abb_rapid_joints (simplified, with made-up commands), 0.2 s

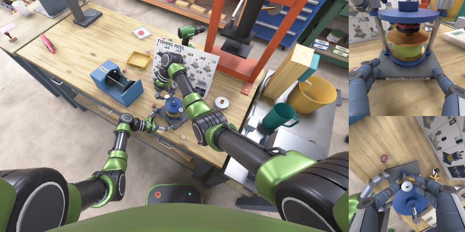R joints -21 36 59 32 -100 84, 617 29 1042, 7 -12 -99, 52 -84 14, 31, tips 0 -24 145, 12 25 147, -12 23 146. L joints 3 5 66 66 -89 -6, 532 42 934, 57 -69 -45, -79 -61 -7, 109, tips 0 63 146, 12 -63 147, -12 -63 147. Torso joints 816. Base. Camera 95 -1 1802, 46 -1 -89, -2 -100 0
T_ROB_R: MoveAbsJ [-21.2,36.5,58.8,32.1,-99.9,84.0], v10, fine, tool0;
T_ROB_R: g_MoveTo 31.1;
T_ROB_R: Set_thumb [0.0,-23.9,145.1];
T_ROB_R: Set_index [11.5,25.3,146.9];
T_ROB_R: Set_middle [-11.5,23.2,146.3];
T_ROB_L: MoveAbsJ [2.6,4.8,66.0,66.1,-88.7,-5.8], v10, fine, tool0;
T_ROB_L: g_MoveTo 109.4;
T_ROB_L: Set_thumb [0.0,63.1,145.9];
T_ROB_L: Set_index [11.5,-63.3,146.8];
T_ROB_L: Set_middle [-11.5,-63.4,147.3];
Set_torso [815.9];
Set_base [0.0,0.0,0.0];

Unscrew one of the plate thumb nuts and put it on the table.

T_ROB_R: MoveAbsJ [-21.2,36.8,58.4,32.0,-100.3,83.1], v10, fine, tool0;
T_ROB_R: g_MoveTo 29.7;
T_ROB_R: Set_thumb [0.0,-24.1,144.9];
T_ROB_R: Set_index [11.5,22.8,146.5];
T_ROB_R: Set_middle [-11.5,22.9,146.2];
T_ROB_L: MoveAbsJ [2.3,4.9,64.9,64.8,-87.9,-6.2], v50, fine, tool0;
T_ROB_L: g_MoveTo 110.2;
T_ROB_L: Set_thumb [0.0,63.6,146.3];
T_ROB_L: Set_index [11.5,-63.0,146.8];
T_ROB_L: Set_middle [-11.5,-63.0,147.6];
Set_torso [815.0];
Set_base [0.0,-0.2,0.0];
